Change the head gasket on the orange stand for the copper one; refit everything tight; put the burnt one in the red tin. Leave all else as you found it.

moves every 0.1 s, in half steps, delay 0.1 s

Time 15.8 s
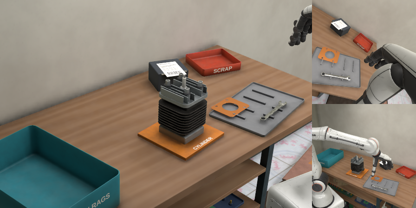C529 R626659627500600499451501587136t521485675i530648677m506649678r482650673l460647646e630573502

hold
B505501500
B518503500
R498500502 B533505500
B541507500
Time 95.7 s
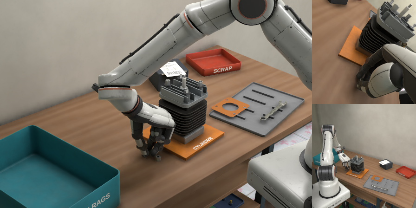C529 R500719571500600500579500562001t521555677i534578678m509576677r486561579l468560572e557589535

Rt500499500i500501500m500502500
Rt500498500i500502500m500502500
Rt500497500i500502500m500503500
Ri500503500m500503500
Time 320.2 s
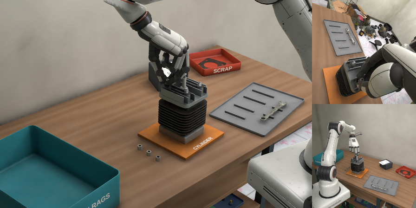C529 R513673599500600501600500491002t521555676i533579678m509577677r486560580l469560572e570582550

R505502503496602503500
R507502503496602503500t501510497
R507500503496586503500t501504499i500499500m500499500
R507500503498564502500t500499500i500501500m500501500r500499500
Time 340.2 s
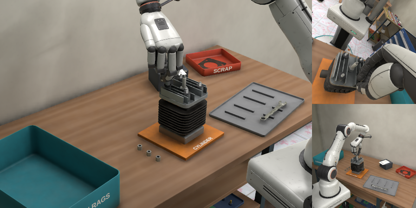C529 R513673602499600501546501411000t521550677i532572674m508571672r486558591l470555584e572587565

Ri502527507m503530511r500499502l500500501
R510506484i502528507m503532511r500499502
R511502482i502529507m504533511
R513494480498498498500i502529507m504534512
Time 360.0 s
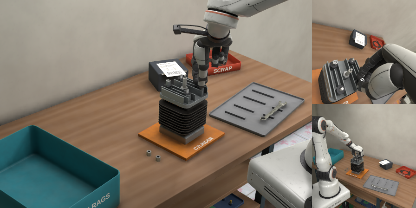C529 R538673598499600500507500600001t521553676i534575678m509578678r486557589l470557580e626562522

R496502503498602498500t501511497i498494498m500495498r500501496l500501497
R496502503498604498500t502511497r500501496l500501497
R498502502496608499500r500501496l500501497
R498502502496606499500
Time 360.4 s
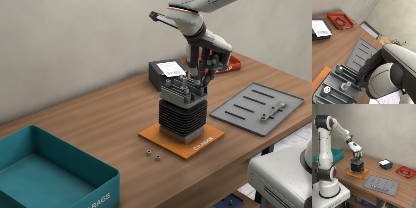C529 R538673598499600501575500566001t520554676i533574678m509578678r486558584l470558576e605563532

R498502502496604499500i499495498m499494497r499501497l500501497
R499502504496604499500
R499502504496604501500
R501502504498606500500r500502498
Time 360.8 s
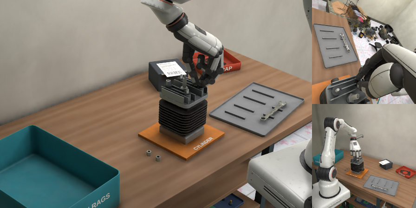C529 R538673599500600501600500493000t520555676i534575678m508578678r486559581l469559573e588570544

R503502504498606502500
R503502504496606503500
R503502504496600503500t501506498i499496498m500495498
R501500504498580502500t500502500i500499500m500499500
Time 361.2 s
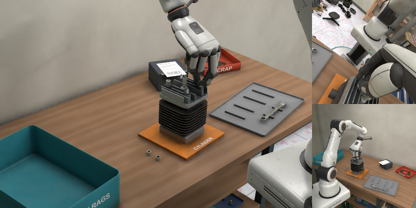C529 R538673599501600501565500424000t521555676i534575678m508578678r486560579l469559572e585575555

R500500502499558504500t500499500i500501500m500501500r500499500
R502496502499528504500t500498500m500501500
R502492502499506504500t500497500i499501500m500502500
R500488500t500497500i499502500m500502500
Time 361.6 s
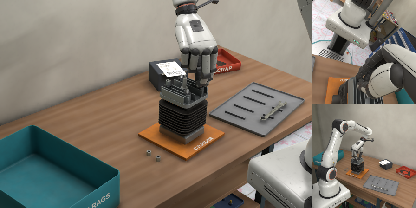C529 R538673599501600500535499406003t521554676i535577679m508580678r486560580l469559572e588575559

R500486500500490502500t500496500i500507499m500504499r500499502l500499502
R500490498502460502500i500508499m500504499r500496504l500498505
R499496496502428500500i499506499r500498508l501496506
R499498496502406500500t501499500i499502500m501500500l501498507
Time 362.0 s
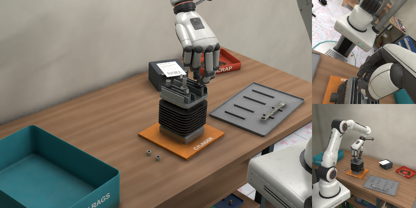C529 R538671599499600500561501420014t520550676i534586678m509585677r486556584l469557577e587574556

R499498496500394498500i500498500r500500505l500500505
R501496496502390498500r500500503l500501504
R501496496504392497500r500500503l501500502
R501496496502388500500r500500503l501500502
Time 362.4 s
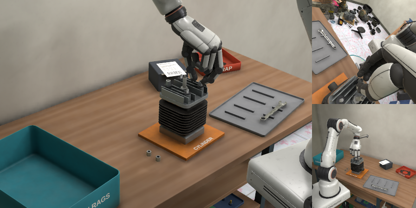C529 R538671599499600500599501488013t521549676i534584678m509584677r486557590l469557582e587571546

R501496496502390498500r500500503l501499502
R504496497504392499500r500500503
R504498497504390499500
R506498497502392500500
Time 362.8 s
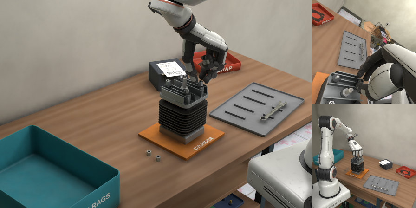C529 R538671599499600499583501556013t521549676i534584678m509584677r486556593l470556584e597566537

R504498497502390500500
R506498497502396502500
R506498497503400504500
R506498497503410504500
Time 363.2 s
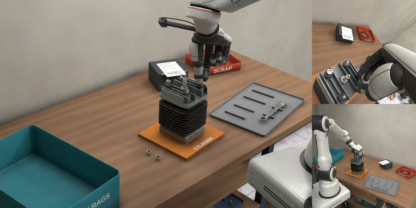C529 R538671598501600499508501600013t521549676i534584678m509584677r486557594l470556584e623562524

R504500499502420502500t500499500
R504504501502440502500t500503500i500496500m499496500
R504510501503466504500
R502510500501486504500i500495500m500496500
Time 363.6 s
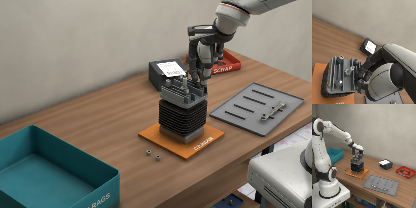C529 R538672598501600500466501594010t521550676i534582678m509582678r486557594l470556584e631563518

R500504500500496502500t500498500i500495500m500496500
R502500502i500495500m500496500
Ri500495500m500499500
Rt500502500i499500500
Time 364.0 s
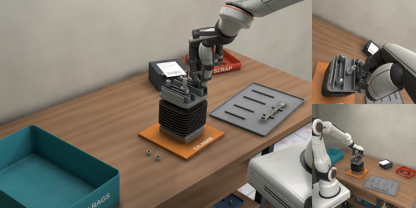C529 R538673598500600500462500592006t521549676i534576678m509578678r486557594l470556584e632563517

R502500500500514500500t501506499i499499499m500499499r500501497l500500498
R500500498498536500500t501511498i498497498m500496498r500500496l501500496
R500500500498560500500t501509498r500500496l501501496
R498500500500580500500t501508498r500500496l501501496
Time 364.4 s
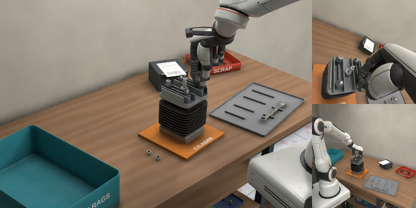C529 R538673598499600499480501598003t521553676i533576678m509578677r486557591l470556582e631563519

R498502500500594498500t501509497i499495498m499495498r500500496l501501496
R496502501498602498500r500500496
R496502503498604498500r499501496l500501497
R498502502498606498500r499501496l500501497
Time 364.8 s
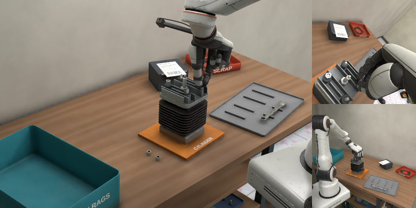C529 R538673598498600501557500582001t521553676i533575677m508577677r486557585l470557577e609563530

R498502502498606498500
R498502502496604499500r500501497l500501497
R499502504496606499500
R499502504496608499500
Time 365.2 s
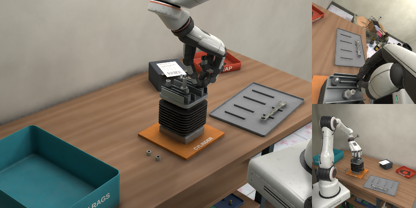C529 R538673599499600501599500517001t521554675i533575677m508577677r486558581l469559573e590569542

R501502504496606501500r499502498l500501499
R501502504496604503500
R501502504496606503500
R501502504496604503500t501507498i499495499m500494498r500502499
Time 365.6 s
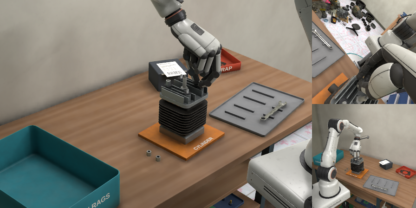C529 R538673599500600501586500449001t521555675i533576677m508578677r485559580l469560573e584574551

R503500504498594502500t500504499i499497499m500497499r500501500
R503500504498574502500t499500500i500499500m500499500r500499500
R500500502499546504500t500499500i500501500m500501500r500499500
R500496502t500498500i500502500m500501500
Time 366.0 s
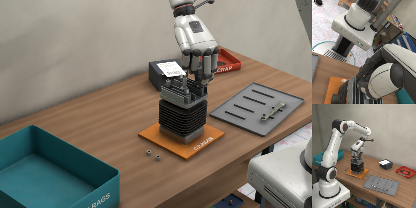C529 R538673599502600500539499408002t521554675i534577678m508579678r486560580l469560572e587575558

R500492502t500497500m500502500
R500488500i499502499
R500486498500482502500t500499500m500501499
R500490498500450502500t500501500
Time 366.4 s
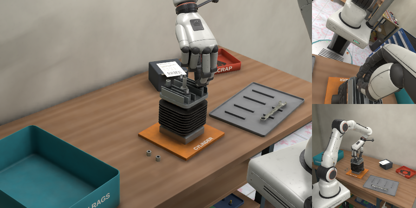C529 R538672600500600500537500407008t521551675i534580678m508581678r486559580l469560572e589574558

R500496498500420500500
R499500496502400498500
R499498496502394498500
R501496496502390498500
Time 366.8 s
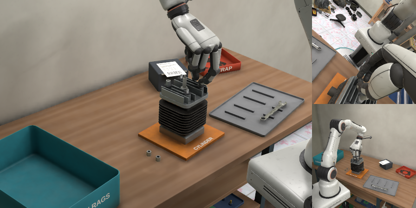C529 R538671599499600500584501446007t521552675i533580677m508582677r486559580l469560572e585574554

R501496496502390500500
R501496496504390499500t500498500i500503500m500502500r500499506l501497504
R503496495504390499500t500497501i501503501r500499505l500498504
R503498495504388499500r500498510l501497508
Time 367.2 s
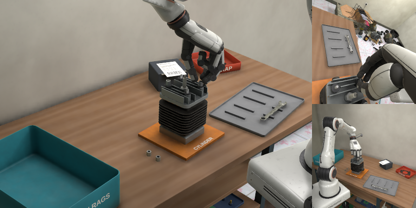C529 R537671599499600500597501525009t521552675i533581677m508583677r486558583l469558575e590569542

R504498497502390500500l501499505
R504498497502390500500i500501500r500499506l501500503
R506498497502394500500m501500501r500500503l500500502
R506500497502398502500r500500503l501499503
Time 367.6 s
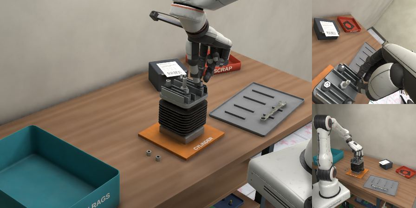C529 R538671598500600499539501592013t521549676i534584678m509584677r486557591l469557581e614562528

R506500497503402504500l501499504
R506498499503412504500
R504500499502424502500t500502500i500498500m500497500
R504506501502448502500t500505500i500495500m500494500
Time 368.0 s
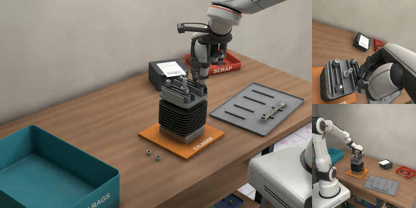C529 R538672598501600499474501596012t521550676i534584678m509583678r486557594l470555584e631563519

R502510502503474504500i500495500
R502508500503490504500t500501500i500494500m500494500
Rt501499500i500494500m500499500
Ri500494500
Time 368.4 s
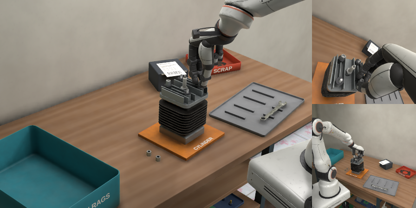C529 R538673598500600500462500593005t521551677i534578678m509578679r486557594l470555585e632563517

Rt501506499i499499499m499497498
R502500500500502500500t501510497i499499498m499495497r500501496l500500497
R502502500498520500500t500510497r500500496l501500496
R500500500498542500500i499498499r500500496
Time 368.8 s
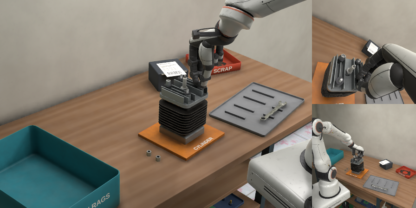C529 R539674598500600500464500593002t522553676i534576678m509577678r486557592l470556583e632563517

R498500500498566500500t500508498i499496499m500496499r500500496l501501496
R496500501500584498500t500509498m500495499r500500496
R496500503500600498500t500511497i499495498m500494498r500501496l501501497
R496502503498604498500r500501496l500501497
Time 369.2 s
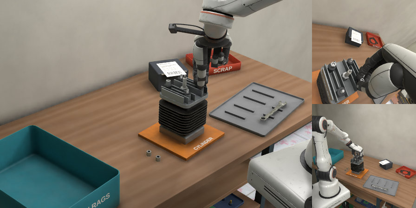C529 R538673598499600500527500596001t521553677i534576678m509576678r486557586l470557578e618562526

R496502503498604498500r500501496l500501497
R496502503498606498500i499497499r499501496l500501497
R496502503498608498500r499501497l500501497
R499502504496606499500
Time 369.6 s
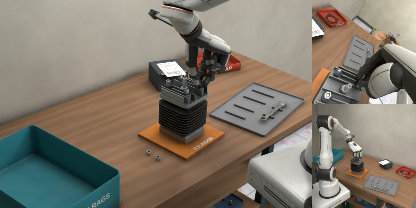C529 R538673598499600501587500549001t521554676i534576677m509577678r486558582l470558574e597566537

R499504504496606499500r500502498l500501498
R499504504498604500500
R501504504498608500500
R501504506496606503500r499502499
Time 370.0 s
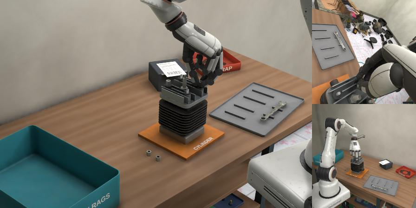C529 R538673599500600501596500472001t521555676i534576678m509577678r486560580l469559572e585573549

R501504506496606503500
R501504504498604502500t500508498m500494498
R503502504498590502500t500504499i499498499m500497499r500499500
R503502504499568504500t500499500i500500499m499500500
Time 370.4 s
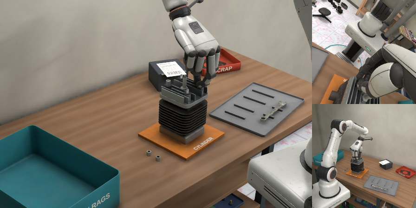C529 R538673599501600500551500414001t521555676i534577678m509578678r485561579l469559572e586575558

R501500504499540504500t500499500i500501500m500501500
R500496502t500498500i500501500m500502500
R500492500500500502500t500497500i500502500m500502500
R500488500500496502500t500496500i500503500m500503500
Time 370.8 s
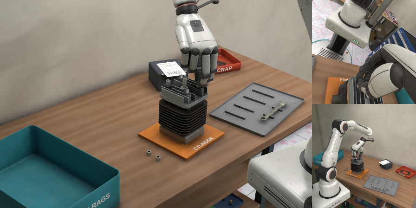C529 R538673599500600500536500407006t521553676i534580678m509581679r486560580l469559572e589574558

R500488500500472502500i499503500m500503500
R502492498502438500500m500502500
R499498496502414500500
R499498496502398498500i500501500r500499502l500499502
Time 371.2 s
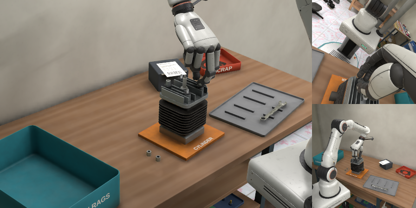C529 R538671599498600500569501428012t521550676i533583678m509584679r486560580l469559572e586574555

R501498496502392498500m500501499r501499505l500498505
R501496496502392498500r501499505l500498504
R501496496502390498500t500499500r501498509l501498508
R501496496504390499500r499498507
